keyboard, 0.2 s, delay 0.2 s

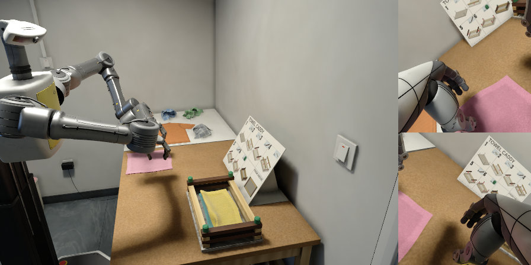R -223 640 1217, 0 100 0, 98 0 19, 54, tips 13 16 134, 25 86 135, 6 86 135, -11 86 132. L -262 642 1413, 0 100 0, -98 0 -19, 54, tips 13 -15 134, 25 -86 135, 6 -86 135, -11 -87 131. Base. Camera 771, -1 39 92, 100 2 0

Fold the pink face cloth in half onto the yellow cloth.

R> a14 f9 w22 L> a14 f10 w23 x1
